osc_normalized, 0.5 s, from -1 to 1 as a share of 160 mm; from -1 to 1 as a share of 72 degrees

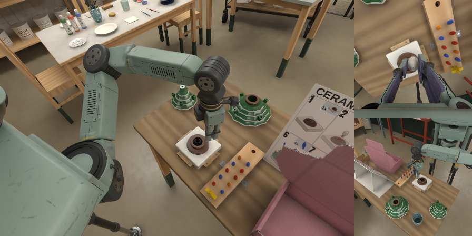R 546 -184 120, 0 0 -100, -69 -73 0, 23. Base. Camera 217 -320 650, 49 40 -78, 51 -85 -11

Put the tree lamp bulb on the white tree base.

[-0.082, 0.217, -0.041, 0.001, -0.004, 0.260, 0.66, 0.000, 0.000, 0.000]
